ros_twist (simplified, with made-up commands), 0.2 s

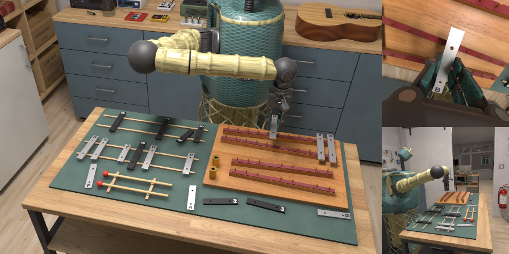R 559 62 130, -1 -1 -100, -21 -98 1, 23. Base. Camera 1680 -252 977, -79 0 -61, -1 100 1

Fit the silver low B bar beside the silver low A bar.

twist: {linear: {x: 0.069, y: 0.291, z: 0.006}, angular: {x: -0.01, y: 0.01, z: -0.04}}
gripper: {position: 0.014}
cmd_vel: {linear: {x: 0.000, y: 0.000}, angular: {z: 0.00}}
